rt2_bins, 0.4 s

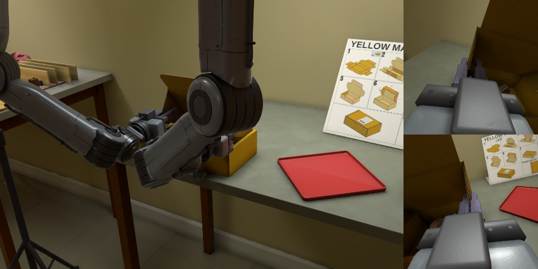R 329 -129 120, 98 -17 4, -17 -98 -5, 6. L 344 79 121, 100 -3 4, -3 -100 6, 18. Base. Camera -557 -537 532, 79 45 -41, 48 -88 -5

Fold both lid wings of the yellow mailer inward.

0 128 127 128 128 127 128 238 83 148 132 135 127 121 206 128 128 128
